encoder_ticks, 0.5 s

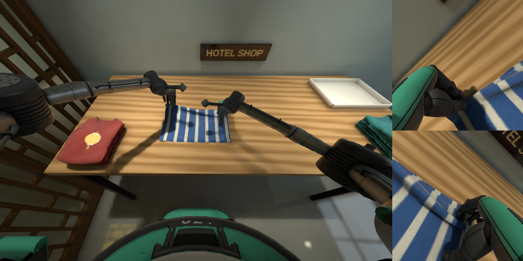R joints 53 33 -64 89 25 -67 58, 581 -126 816, 1 0 -100, 100 -7 1, 71, tips 15 4 124, 21 90 126, 4 89 125, -13 90 122, -28 92 108. L joints 88 30 -105 73 58 -42 54, 649 123 854, 2 -1 -100, -99 14 -2, 0, tips 16 -37 127, 22 -49 125, 4 -50 126, -13 -47 121, -28 -49 109. Torso joints 278. Base. Head 0 48. Camera 116 0 1323, 60 0 -80, 0 -100 0
2649,2427,1321,3057,2330,1289,2712,71,15,4,124,21,90,126,4,89,125,-13,90,122,-28,92,108,3051,2395,849,2878,2704,1570,2662,0,16,-37,127,22,-49,125,4,-50,126,-13,-47,121,-28,-49,109,278,0,0,2048,2048,2595

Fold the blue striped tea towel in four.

2648,2426,1321,3052,2334,1289,2710,71,15,4,124,21,89,125,3,90,126,-13,90,122,-27,91,108,3017,2373,849,2836,2686,1597,2664,0,18,-66,115,20,-37,120,4,-43,122,-13,-48,122,-28,-49,109,277,0,0,2048,2048,2595
